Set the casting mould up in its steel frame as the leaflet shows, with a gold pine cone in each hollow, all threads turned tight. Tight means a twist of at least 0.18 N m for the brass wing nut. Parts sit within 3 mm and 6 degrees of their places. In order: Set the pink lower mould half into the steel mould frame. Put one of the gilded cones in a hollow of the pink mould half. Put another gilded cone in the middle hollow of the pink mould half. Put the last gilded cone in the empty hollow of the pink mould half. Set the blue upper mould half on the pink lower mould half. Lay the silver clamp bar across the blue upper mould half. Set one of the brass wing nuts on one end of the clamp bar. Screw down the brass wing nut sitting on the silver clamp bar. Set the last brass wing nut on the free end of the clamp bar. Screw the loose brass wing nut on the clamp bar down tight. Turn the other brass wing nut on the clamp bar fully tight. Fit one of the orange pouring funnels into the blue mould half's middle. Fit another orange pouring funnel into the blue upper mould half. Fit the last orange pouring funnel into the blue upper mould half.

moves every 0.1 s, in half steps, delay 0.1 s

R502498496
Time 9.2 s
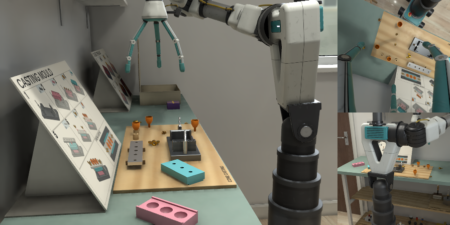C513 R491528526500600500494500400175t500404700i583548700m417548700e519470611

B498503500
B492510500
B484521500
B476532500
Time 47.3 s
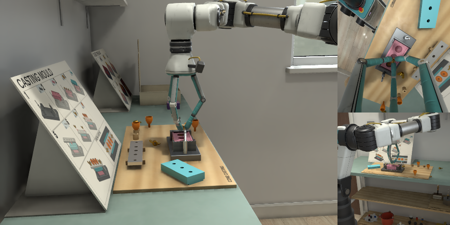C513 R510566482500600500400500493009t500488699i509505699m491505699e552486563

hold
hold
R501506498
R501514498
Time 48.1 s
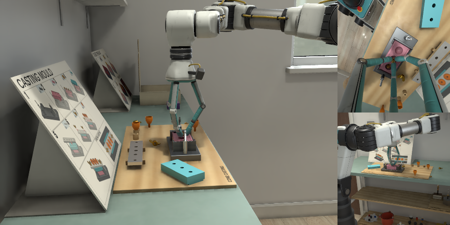C513 R510570482500600500400500493009t500488699i509505699m491505699e552488563

hold
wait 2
Rt500504498i495496498m505496498
Rt500501500i500500501m500500501
Rt500499500i501501500m499501500
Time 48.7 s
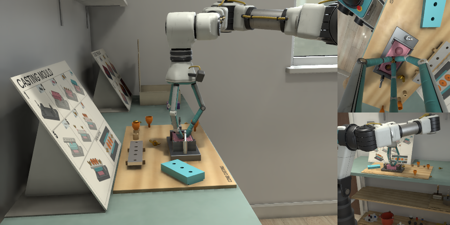C513 R510571482500600500400500493010t500488699i510505699m491505699e552488563

Rt500499500i501501500m499501500
Rt500498500i501500499m499500499
hold
Ri501500500m499500500
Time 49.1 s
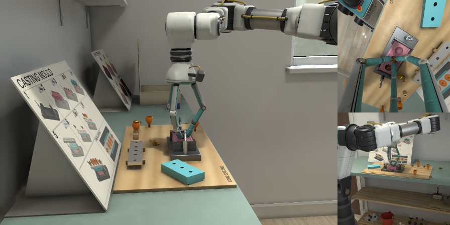C513 R510571482500600500400500493013t500486699i511506699m489506699e552488563

Ri502501500m498501500
hold
Rt500499501i502502501
Rm499501501
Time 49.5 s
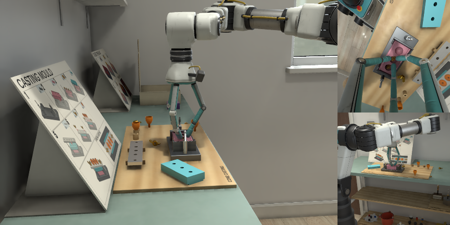C513 R510571482500600500400500493016t500485699i513507699m488507699e552488563

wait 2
R501488498
R503472499e506482505
R502444501
R504422506
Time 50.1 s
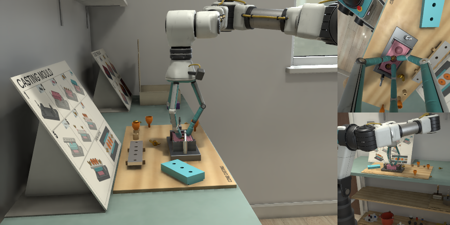C513 R510568483500600500400500493019t500484700i514508700m486508700e552486563

R505416527500496500500
R507426552500490500500t500498500i502501500m498501500
R507454588501482498500t500492500i506504500m493504500
R511480613501478498500t500487500i511506500m489506500e577508576
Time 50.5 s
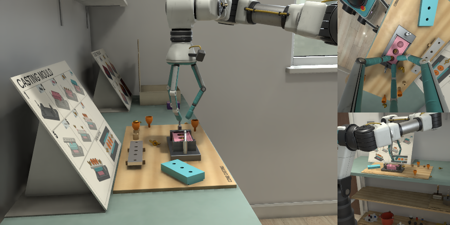C513 R510556489499600500401499489025t500481700i516509700m484509700e558481568

R511502631501476498500t500484500i514508500m486508500e588518581
R512512638500474500500t500488500i512507500m489507500e595524580
R513518641500474500500e596532574
R513520641500474500500e596534568
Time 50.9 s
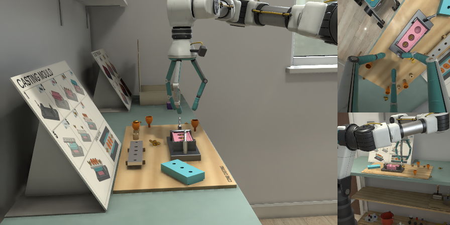C513 R512558510500600499403500475058t500464700i531518700m470518700e572484580

R512520643503474499500e595528560
R512518643503474499500
R512518643503474499500
R513518641502474501500
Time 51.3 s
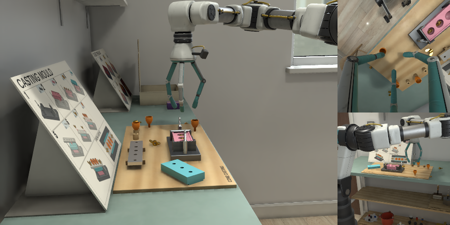C513 R513560530500600499407500464060t500464700i532518700m469518700e583488587

R513520641502474501500
R514520639502474501500
R514520626502476501500
R511522607502478501500
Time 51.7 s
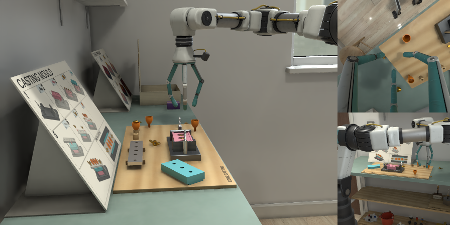C513 R515564555500600499414500450060t500464700i532518700m469518700e598493594

R508526572
R505526542
R503520517
hold
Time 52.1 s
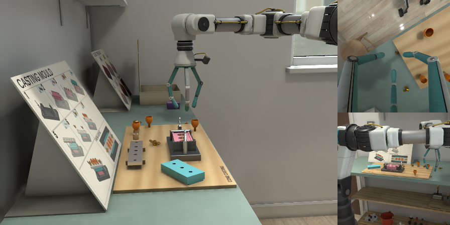C513 R516569564500600500417500444060t500464700i532518700m469518700e603495595

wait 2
R501498498
hold
R501500498
R502508496
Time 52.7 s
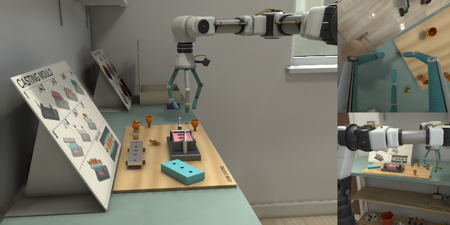C513 R516569564500600500417500444060t500464700i532518700m469518700e603495595

R504520497
R504536497
R503548499e494504499
R502552501
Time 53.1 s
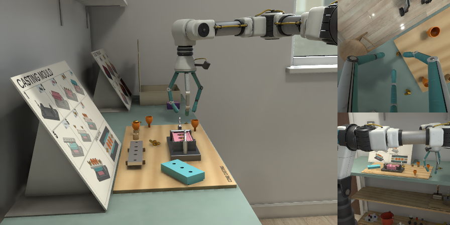C513 R516573564500600500417500444060t500464700i532518700m469518700e603496595

R501546503500500500500
R500530509
R501516516
R501508521
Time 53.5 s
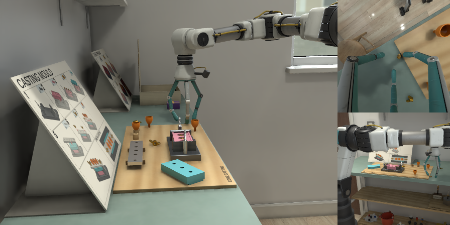C513 R516580565500600500417500444060t500464700i532518700m469518700e602496595

R500506522
R500508522i498499500
R500508522i496498500
R502502519i494497500
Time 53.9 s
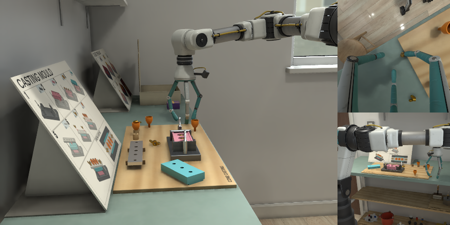C513 R515581569500600499417499444063t500464700i537521699m469518700e603497595

R502498514503500499500i492496500
R500490504i497498500
R501488498i501500500
hold
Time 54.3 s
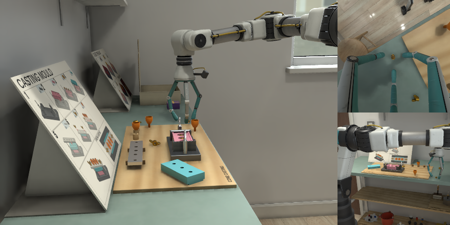C513 R515581571500600500417500444058t500464700i530517699m469518700e604497595

hold
hold
hold
R503494499
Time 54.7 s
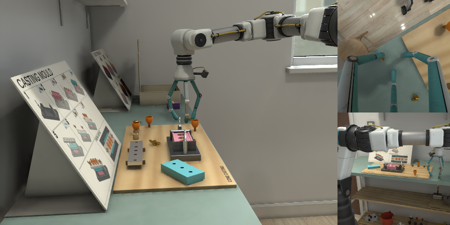C513 R515581571500600500417500444059t500464700i531518699m469518700e604497595

R503486499
R504472497
R503452495500504500500
R501438494500512500500
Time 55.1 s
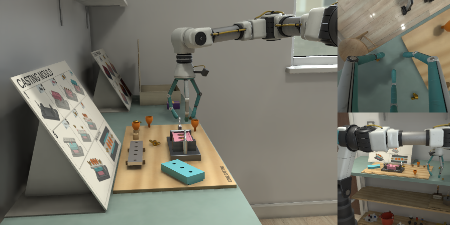C513 R516578571500600500417500444059t500464700i531518699m469518700e604497595

R501444489500536500500
R502460487500558500500t500504500i498499500m503498500
R503476484500576500500t500509500i493496500m508495500
R501486483500584500500t500513500i490494500m511493500
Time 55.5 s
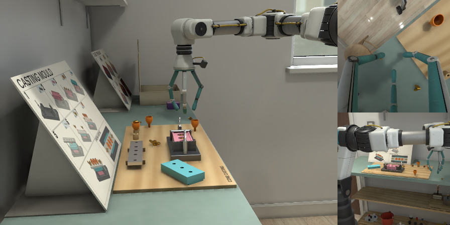C513 R515571569500600500406500466052t500469700i529516699m472516700e604495595

R502490481500586500500t500512500i490494500m511493500e498496499
R502492481500584500500t500506500i496498500m505497500e496496498
R501492483500572500500t500503499i496498500m503498499e498496499
R502494486500554500500t500504499i496498499m505497499e498498499
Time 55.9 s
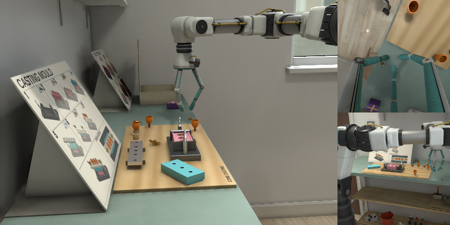C513 R516569567500600500401500510030t500480700i520511699m482510700e603495595

R502496490500534500500t500508498i491495498m510494497e500500500
Rt500500501i499500500m501500500e502500501
Rt500497501i501501501m496502501
hold
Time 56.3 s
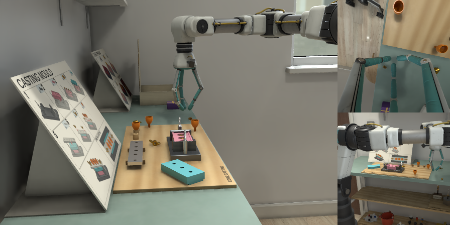C513 R516569566500600500403500525022t500482700i516509699m486508699e603494595

hold
hold
R501486498
R498472495
R488448488500504500500
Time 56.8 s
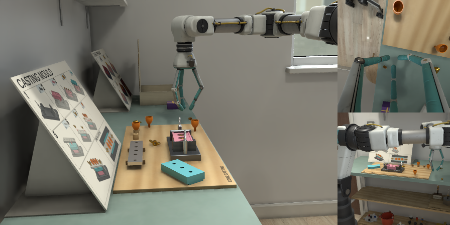C513 R515568566500600500403500525025t500481700i516510699m483509699e603494595

R474428475500508500500
R454412456500512500500
R439406442500516500500e424460473
R428402433502518501500
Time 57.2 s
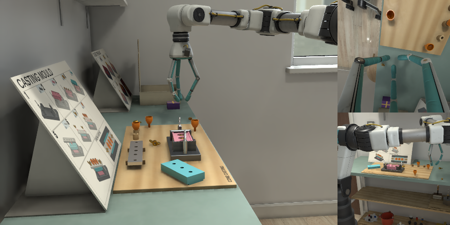C513 R511558562500600500404500529025t500481700i516510699m483509699e599492594

R425402429502520501500
R429408431502520501500
R434416438500518500500
R451436450500514500500
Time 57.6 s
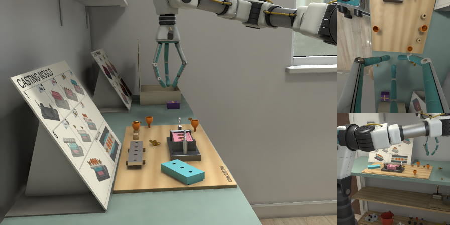C513 R498543551500600500408500540025t500481700i517510699m483509699e582483586

R466452464500510500500
R483472479
hold
hold
